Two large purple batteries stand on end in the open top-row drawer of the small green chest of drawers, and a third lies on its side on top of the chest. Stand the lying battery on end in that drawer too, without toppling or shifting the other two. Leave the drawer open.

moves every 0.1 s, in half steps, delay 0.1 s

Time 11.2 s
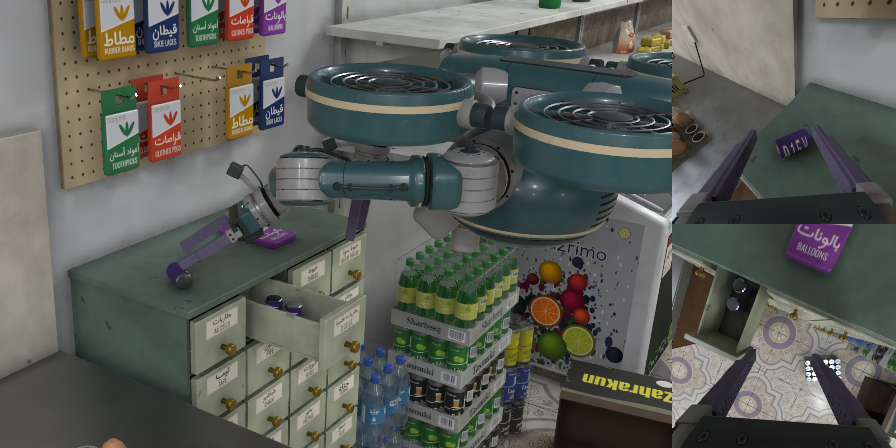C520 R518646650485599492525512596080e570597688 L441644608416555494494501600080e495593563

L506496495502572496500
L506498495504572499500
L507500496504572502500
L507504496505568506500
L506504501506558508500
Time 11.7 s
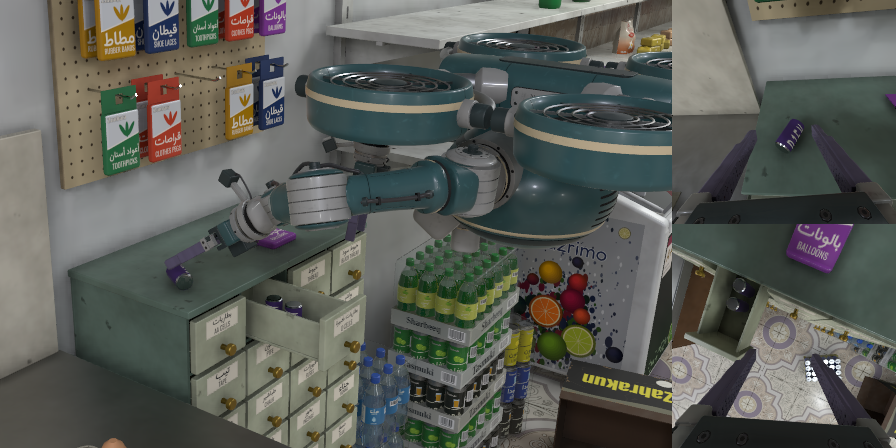C520 R518646650485599491525512596080e570598688 L442643607430556544553499585080e500590533

L503504500506544508500
L501504504505528506500
L500508503503516503500
hold
hold
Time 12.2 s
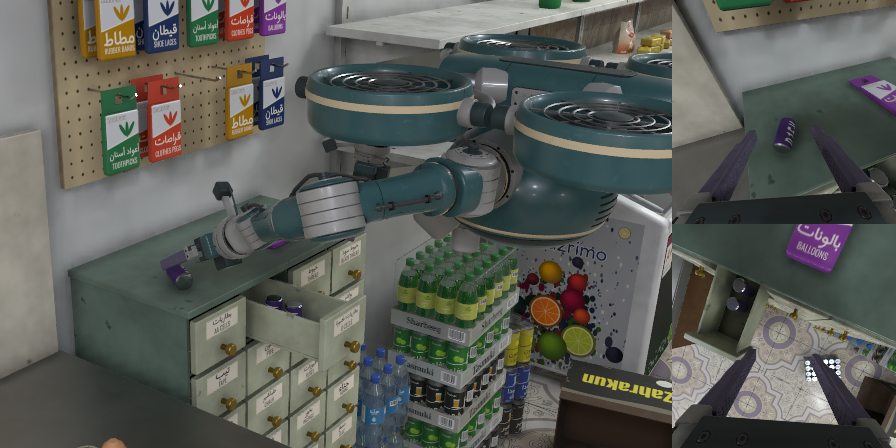C520 R518646650486599492525512596080e570597688 L443645607443550564575500567080e505591526

hold
L495516507
L490532513501502502500
L487544519
L486546517
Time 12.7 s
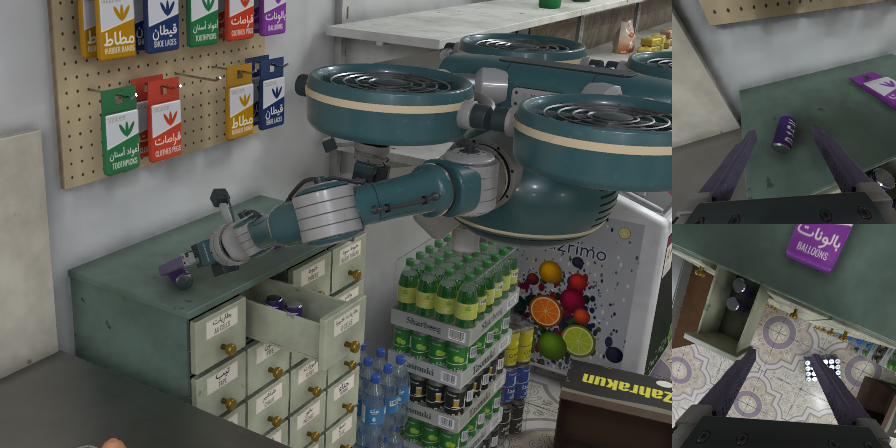C520 R518646650485599492525512596080e570597688 L442648609443550565575500566080e504593528

L487538516
L492526509
hold
L498504501
L500500500
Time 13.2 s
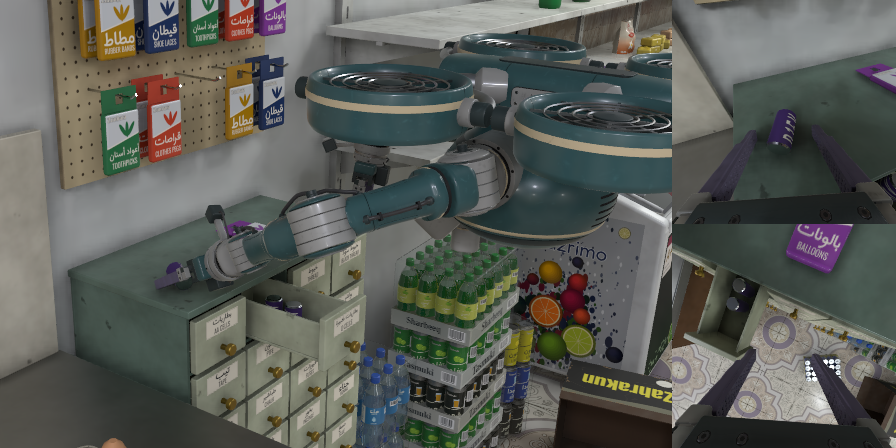C520 R518646650486599492525512596080e570597688 L439656612443550565575500566080e502600532

L500500500500500500460
L500500500500500500460
L500500500500500500460
L500500500500500500460
L500500500500500500460
L500500500500500500460
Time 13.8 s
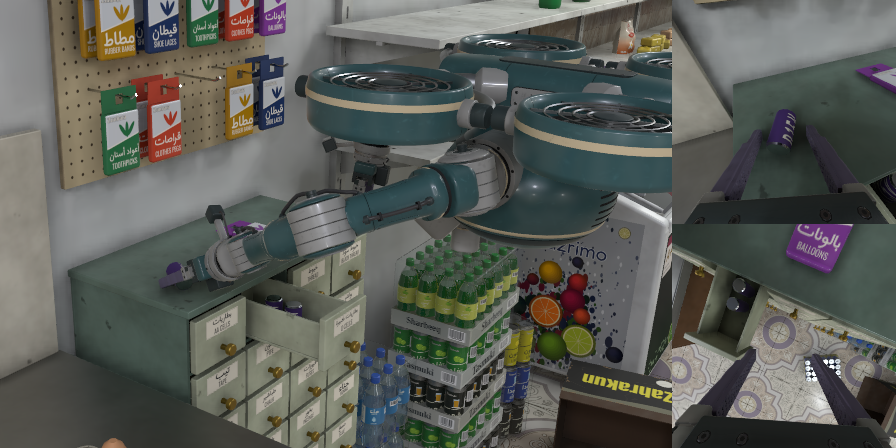C520 R518646650486599492525512596080e570597688 L439656612443550565575500566059e502600532

L500500500500500500460
L500500500500500500460
hold
hold
hold
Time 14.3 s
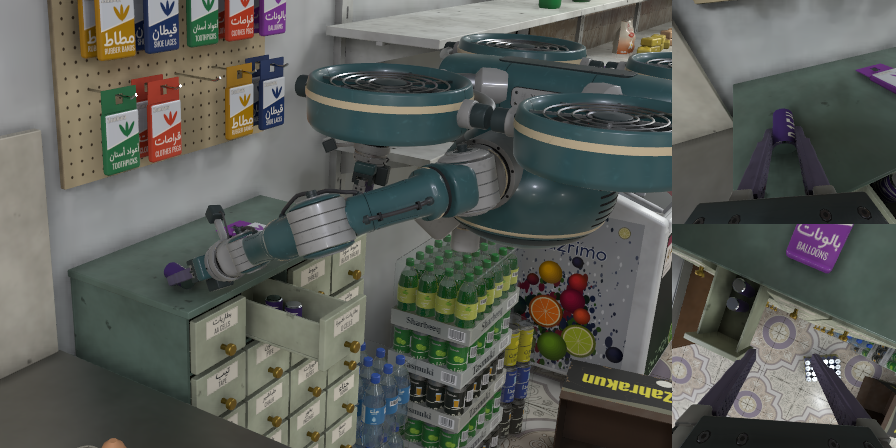C520 R518646650486599492525512596080e570597688 L439656612443550565575500566028e502600532

hold
L500494500502500499500
L502486499502498496500
L503474500508490488500
L503464500513482479500
L506460501520474465500
L507458499527468457500
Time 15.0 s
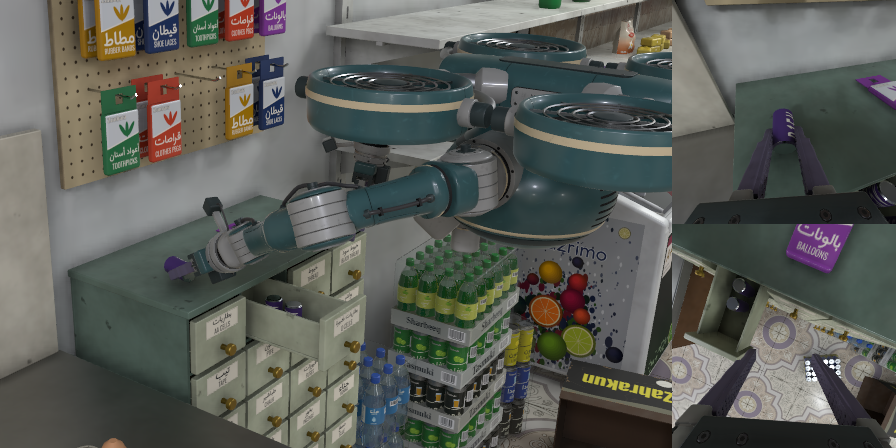C520 R518646650486599492525512596080e570597688 L440652612443551565572493569028e501596532

L509462498529462453500
L510468500530458452500
L511476501530458452500
L513486500529456453500
L516494500530456455500
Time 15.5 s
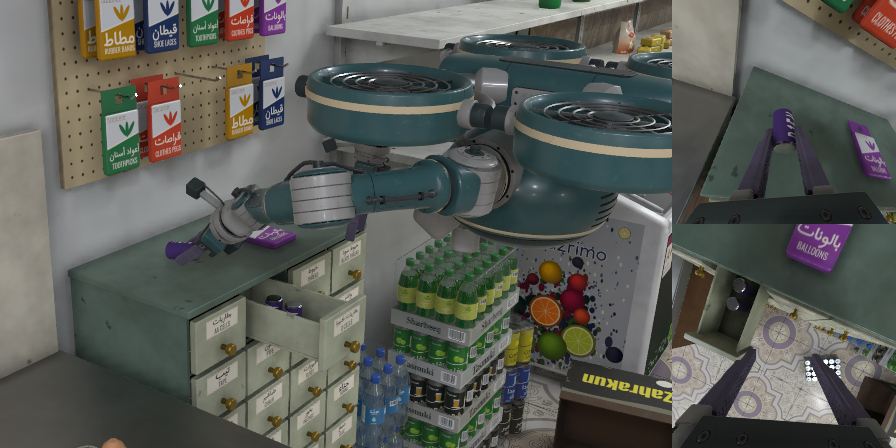C520 R518646650485599492525512596080e570598688 L442643611445559559533451580028e502589531

L518500500530454455500
L527502501528452456500
L535502502527452457500
L544500503527452457500
L549502503530450457500
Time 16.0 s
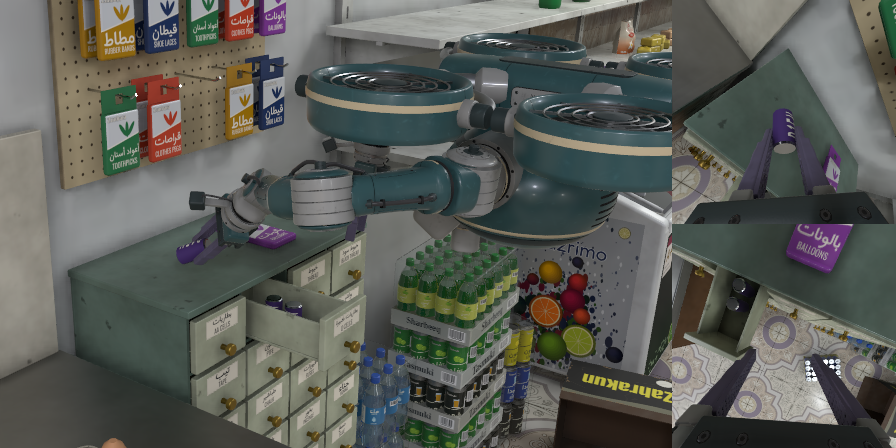C520 R518646650486599492525512596080e570597688 L448642612447566552479429568028e502589531

L555502504528448459500
Re501500502 L561502504527448460500e498496504
L565502506527448460500
L565504506525446461500
L568512507526446463500
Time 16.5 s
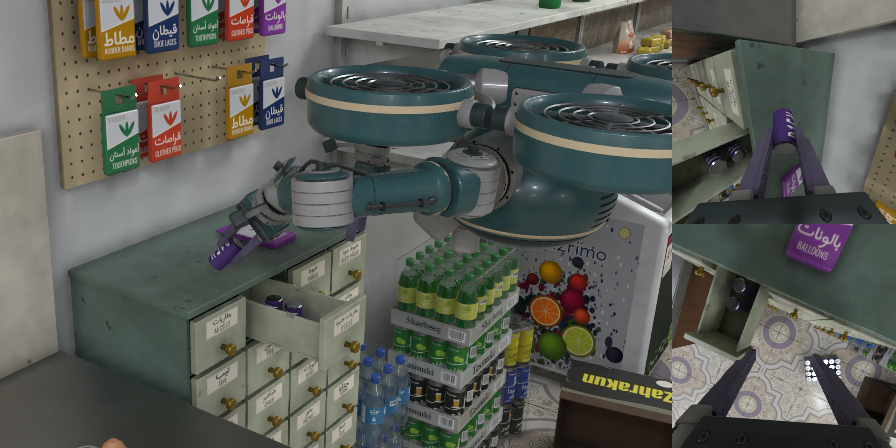C520 R518646650486599492525512596080e570597688 L460643612449572546435432535028e502590531

L570516507526444463500
L570524507525442464500
L568526507523442465500
L563530505525442467500
L562534503525442467500e489520537
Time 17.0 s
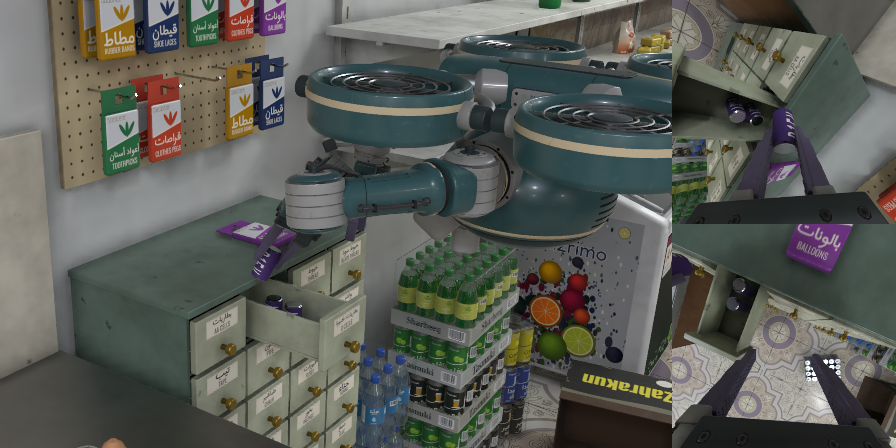C520 R518646650486599492525512596080e570597688 L479647614453579538412458479028e499592536

L558534504523440468500e488520539
L553534505521440469500e489524540
L547532503521442472500
L540532501518448475500
L533528502513458481500
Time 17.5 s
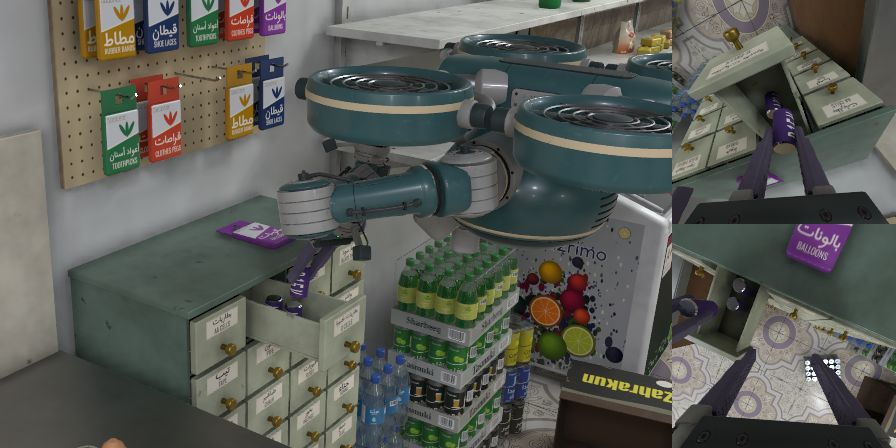C520 R518646650486599492525512596080e570597688 L493656614457585531428488431028e497598546

L524522501510470487500
L514516501
L507510499502494499500
hold
L500502500500500500500
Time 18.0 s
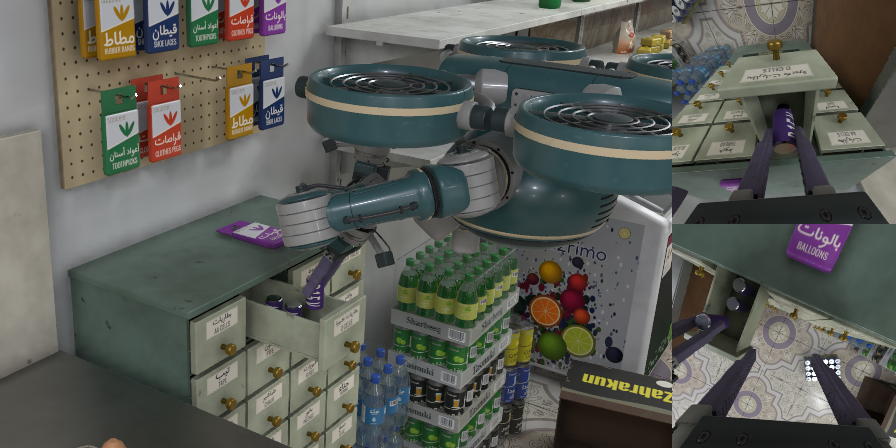C520 R518646650486599492525512596080e570597688 L499661615459587528445500416028e497604550

L500500500
hold
hold
L500512500
L501528502
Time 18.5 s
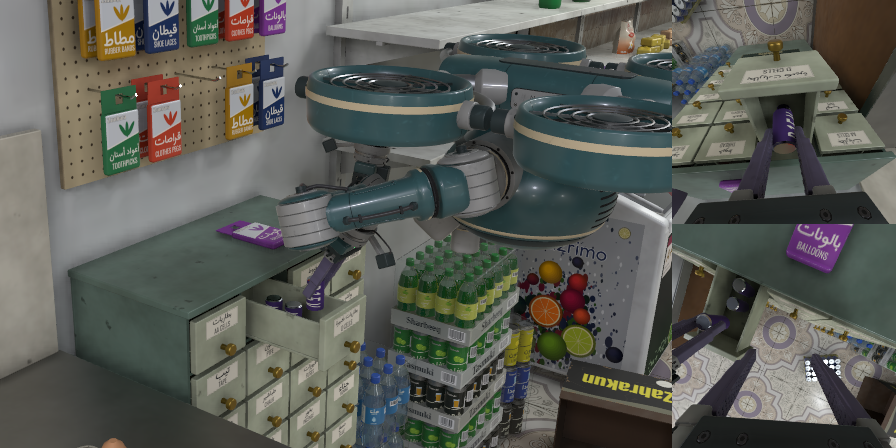C520 R518646650486599492525512596080e570597688 L499661615459587528445500416028e497604550

L501546502
L503554503500498500500
L503554500e506524508
L503546500e505518506
L500534500
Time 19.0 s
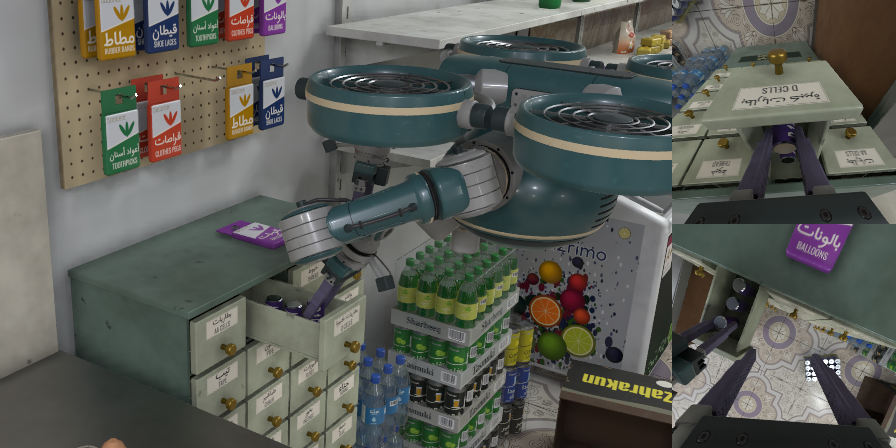C520 R518646650486599492525512596080e570597688 L499673615458587527446500416028e498609551

L500526500
L500516500
L500510500
hold
L502506499
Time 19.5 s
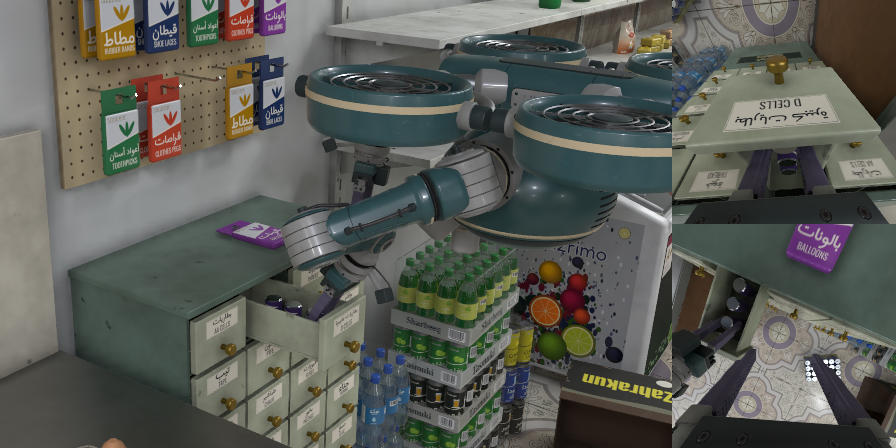C520 R518646650485599492525512596080e570597688 L499678615458587527446500416028e499612551

hold
hold
L500500500500500500500
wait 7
L500500500500500500516
hold
hold
hold
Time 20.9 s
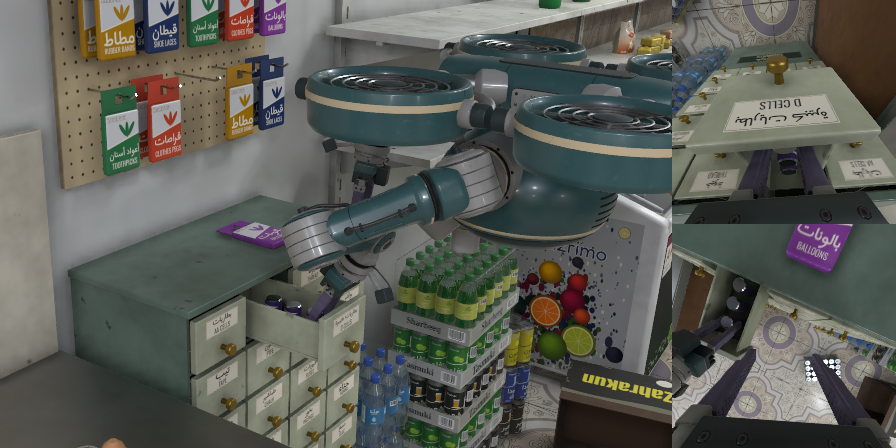C520 R518646650486599492525512596080e570597688 L499678615458587527446500416028e499612551

hold
hold
L500498500
L503488497
L505470496
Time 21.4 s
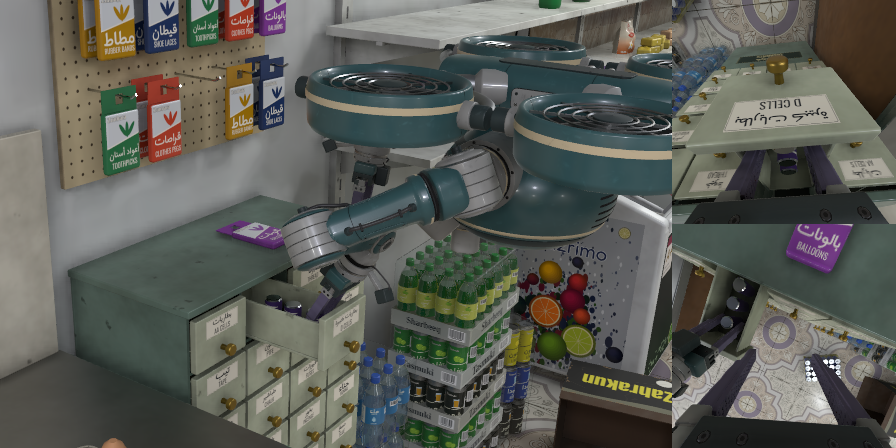C520 R518646650486599492525512596080e570597688 L499678615458587527446500416044e499612551

L506438495499500498500
L509412495
L512398493495500494500
L514404491495500491535e487442503
L511424494495500491500
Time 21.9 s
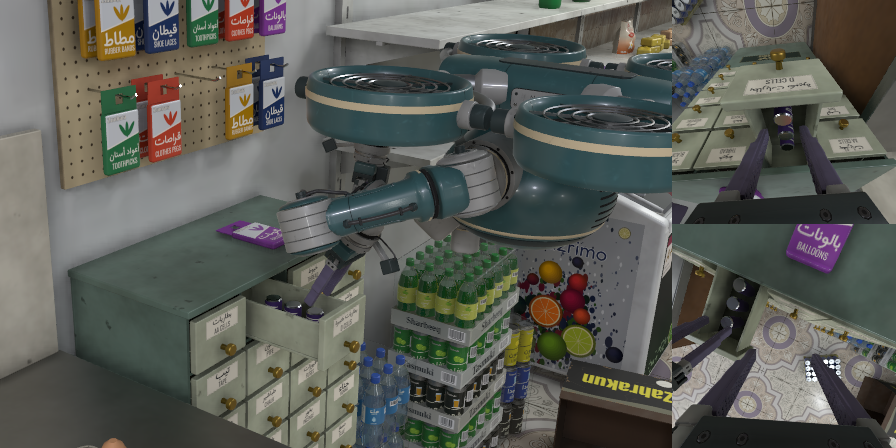C520 R518646650485599492525512596080e570597688 L501661614460588526446500416044e497605550

L506452495
L503478497497500497500
hold
hold
hold
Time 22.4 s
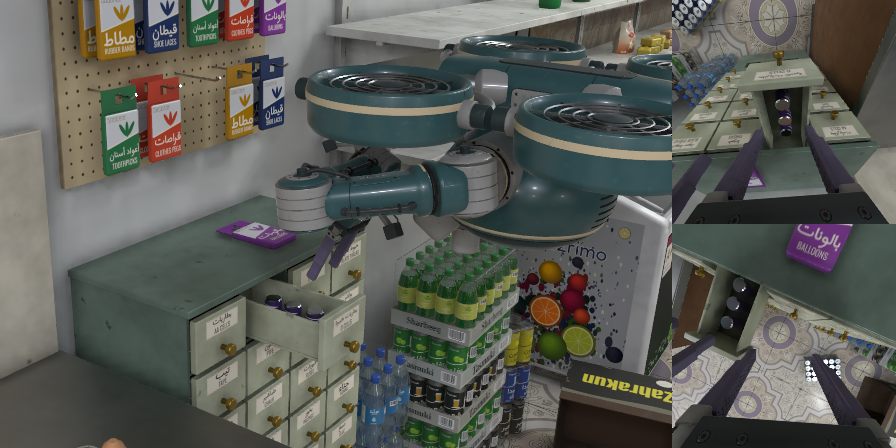C520 R518646650485599492525512596080e570598688 L502650613464590524446500416064e495597551

hold
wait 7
L500498500
hold
hold
hold
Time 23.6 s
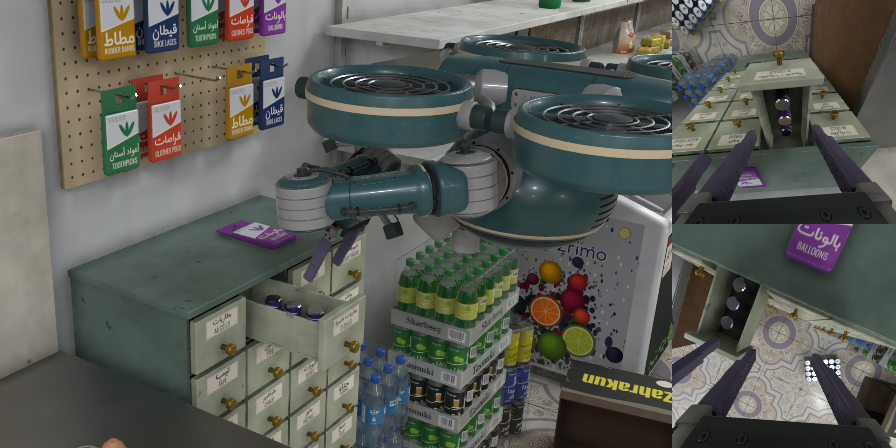C520 R518646650486599492525512596080e570598688 L502650613464590524446500416079e495597551

hold
hold
hold
hold
hold
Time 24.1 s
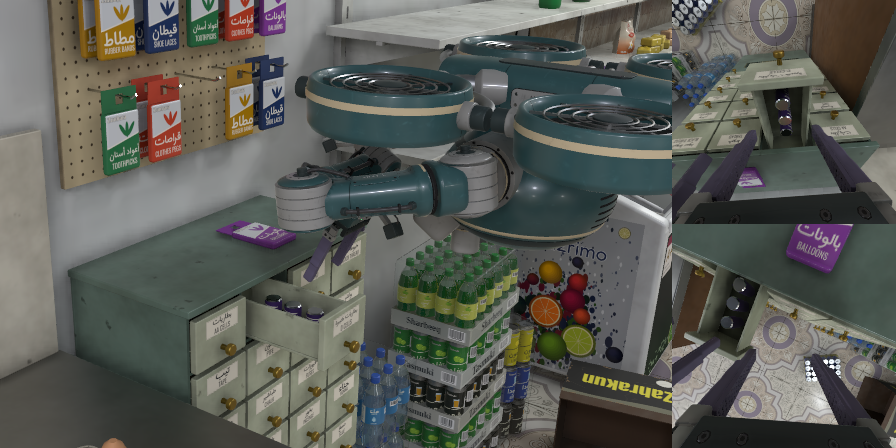C520 R518646650486599492525512596080e570598688 L502650613464590524446500416079e495597551

done
